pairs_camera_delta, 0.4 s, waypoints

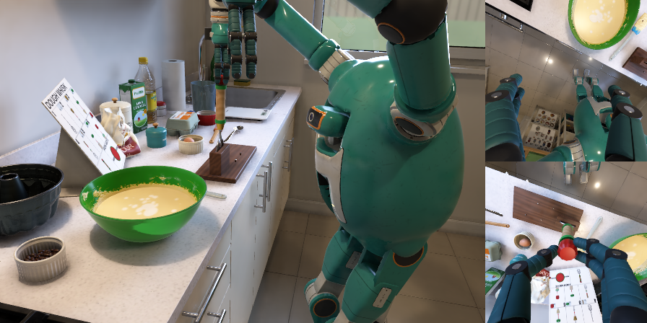R -61 -237 1123, -3 93 37, 12 38 -92, 20, tips 0 -19 145, 12 19 146, -12 19 146. L -9 -172 691, -2 93 37, -15 -37 92, 126, tips 0 75 145, 12 -74 147, -12 -74 147. Base. Camera 497, 2 -93 -37

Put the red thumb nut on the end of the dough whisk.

R: position x=+4 y=+1 z=-1 rotation rx=-1.8 ry=+48.3 rz=+19.5 grip=-15 thumb thumb_x=+0 thumb_y=+10 thumb_z=-4 index index_x=+0 index_y=-8 index_z=-3 middle middle_x=+0 middle_y=-8 middle_z=-2 | L: position x=+0 y=-1 z=+0 rotation rx=+0.0 ry=+0.0 rz=+0.1
